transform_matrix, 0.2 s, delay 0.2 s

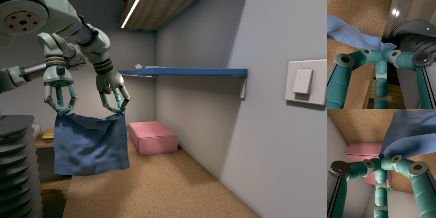R 524 -161 258, 36 21 -91, -66 75 -9, 0, tips 0 -8 143, 7 3 143, -7 4 143. L 338 -135 258, 7 -26 -96, -79 -60 10, 0, tips 0 10 143, 5 -4 142, -6 -4 143. Base. Camera 355 -887 385, 42 89 -17, 90 -43 1
right matrix: -0.660 -0.661 0.357 0.524 -0.634 0.745 0.206 -0.161 -0.402 -0.091 -0.911 0.258; gripper: 0.000; thumb: 0.000 -0.008 0.143; index: 0.007 0.003 0.143; middle: -0.007 0.004 0.143
left matrix: 0.604 -0.793 0.075 0.338 -0.756 -0.600 -0.262 -0.135 0.253 0.102 -0.962 0.258; gripper: 0.000; thumb: 0.000 0.010 0.143; index: 0.005 -0.004 0.142; middle: -0.006 -0.004 0.143
base: 0.000 0.000 0.000

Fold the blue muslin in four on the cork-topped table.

right matrix: -0.660 -0.661 0.357 0.525 -0.634 0.745 0.206 -0.162 -0.402 -0.091 -0.911 0.255; gripper: 0.009; thumb: 0.000 0.006 0.134; index: -0.014 -0.008 0.127; middle: 0.014 -0.008 0.127
left matrix: 0.604 -0.793 0.075 0.338 -0.756 -0.600 -0.262 -0.135 0.253 0.102 -0.962 0.256; gripper: 0.008; thumb: 0.000 -0.006 0.134; index: -0.013 0.008 0.128; middle: 0.014 0.007 0.128
